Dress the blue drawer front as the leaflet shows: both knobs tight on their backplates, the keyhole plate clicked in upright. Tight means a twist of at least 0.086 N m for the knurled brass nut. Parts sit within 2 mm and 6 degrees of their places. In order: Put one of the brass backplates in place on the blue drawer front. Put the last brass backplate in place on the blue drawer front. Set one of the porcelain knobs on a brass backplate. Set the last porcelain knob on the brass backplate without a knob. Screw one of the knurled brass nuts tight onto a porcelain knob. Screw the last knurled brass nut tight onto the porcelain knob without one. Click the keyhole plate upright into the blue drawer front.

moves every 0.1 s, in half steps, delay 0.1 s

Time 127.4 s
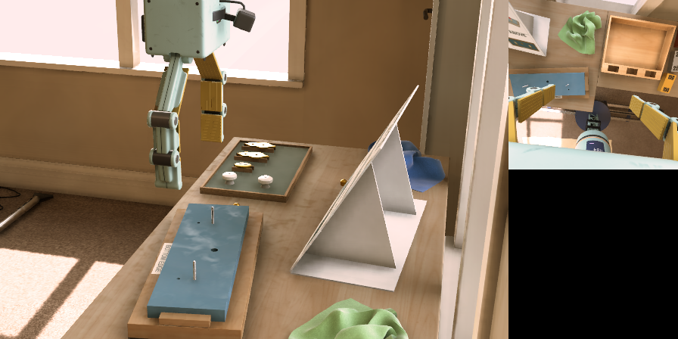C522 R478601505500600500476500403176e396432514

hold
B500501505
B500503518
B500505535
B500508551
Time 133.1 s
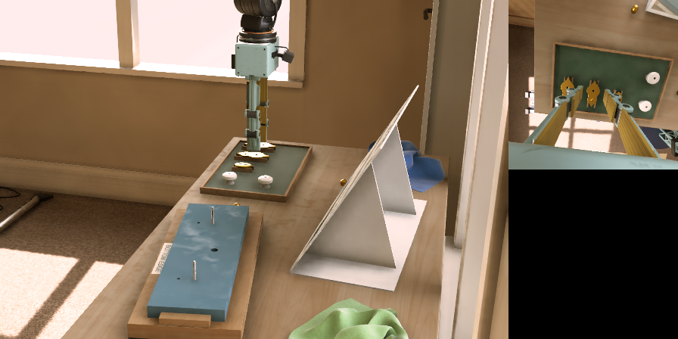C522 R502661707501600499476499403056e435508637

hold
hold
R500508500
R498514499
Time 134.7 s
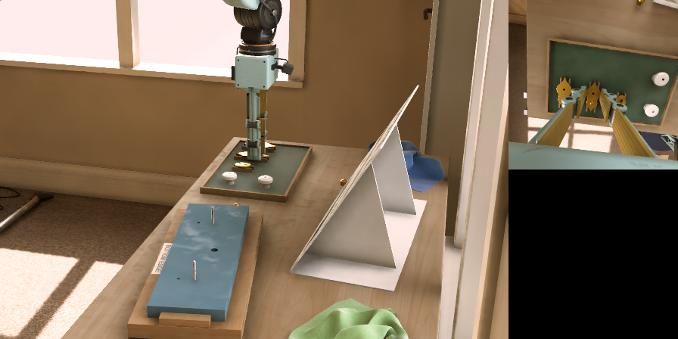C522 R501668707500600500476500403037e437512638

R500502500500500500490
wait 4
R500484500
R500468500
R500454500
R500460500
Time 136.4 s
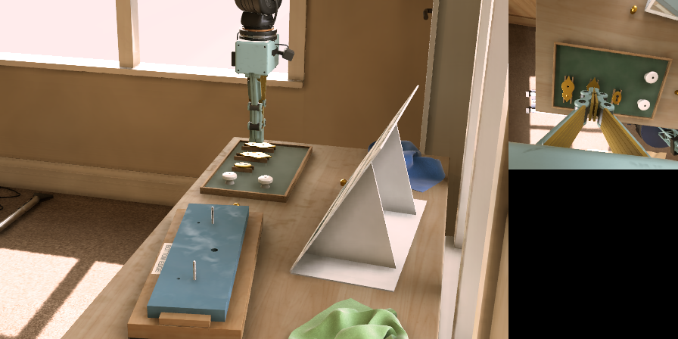C522 R501659707500600500476500403000e435507636

R500500500500500500540
R500500500500500500540
R500500500500500500540
R500500500500500500540
R500500500500500500533
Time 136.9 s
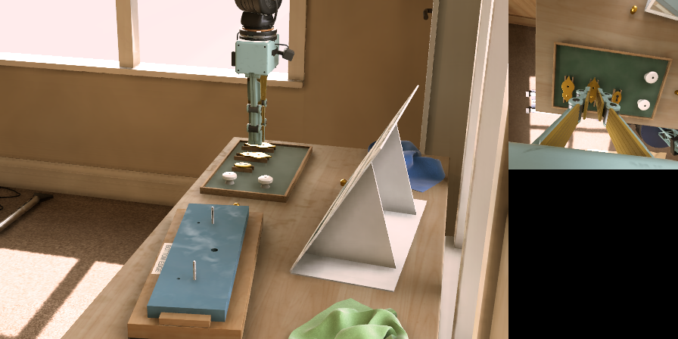C522 R501659707500600500476500403024e435507636

hold
hold
hold
hold
R503510500
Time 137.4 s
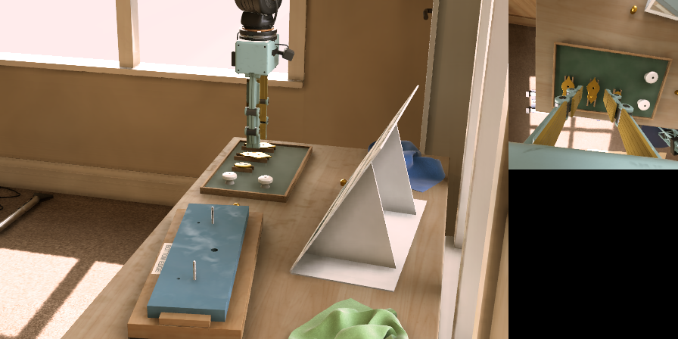C522 R501659707500600500476500403057e435507636

R506520499
R507532500
R507536500
R504532501
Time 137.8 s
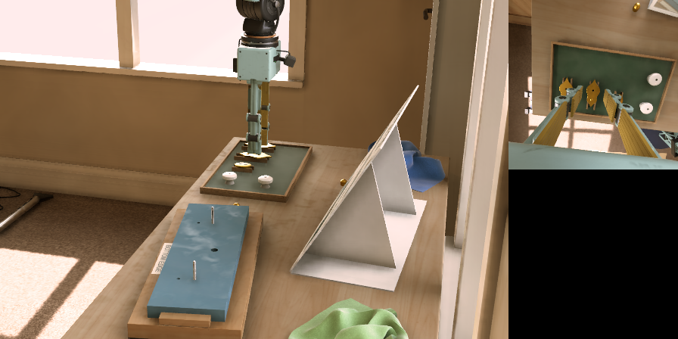C522 R502664707500600499476499403057e437510637

R503524500
R500512500
hold
hold
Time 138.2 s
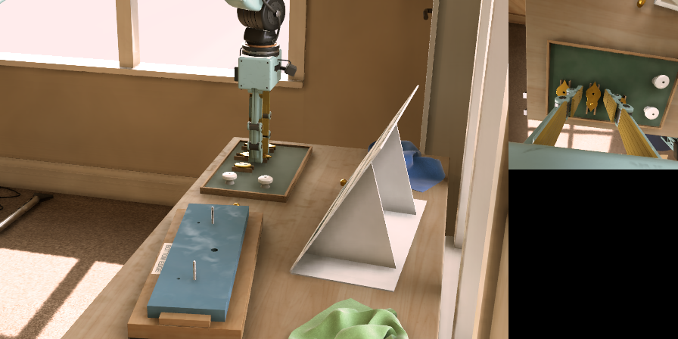C522 R503668707500600499476499403057e438514638

R500500500500500500460
R500500500500500500460
R500500500500500500460
hold
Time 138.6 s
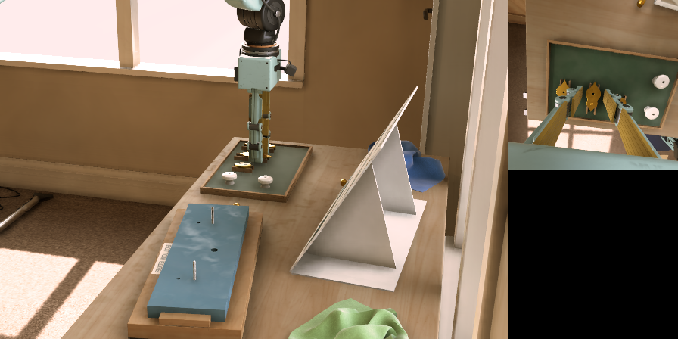C522 R503668707500600500476500403051e438514638

R500500500500500500460
R500500500500500500490
R500500500500500500490
R500500500500500500490
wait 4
R500484500
R500466500
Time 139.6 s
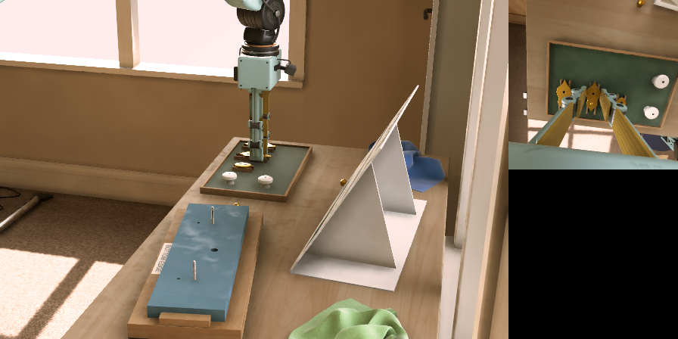C522 R503668707500600500476500403037e438513638

R500456500
R500462500
R500476500
hold
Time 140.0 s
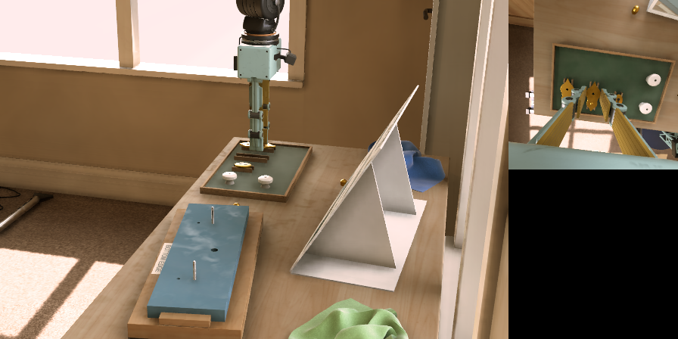C522 R503661707500600500476500403037e436509636

hold
hold
R500482500
R500460497503498500500
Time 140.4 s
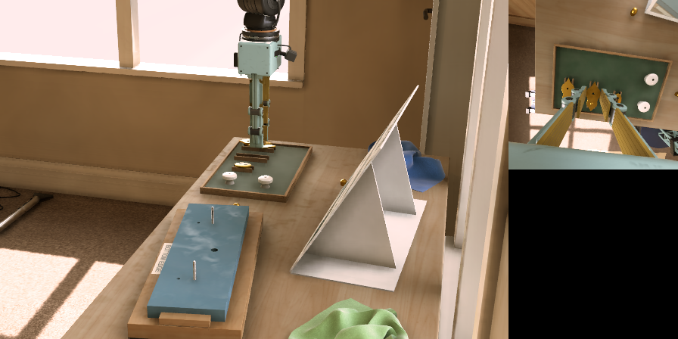C522 R503660707500600499476499403037e436508636

R497432483
R495420462500498500500
R488438425499496502500
R484466395
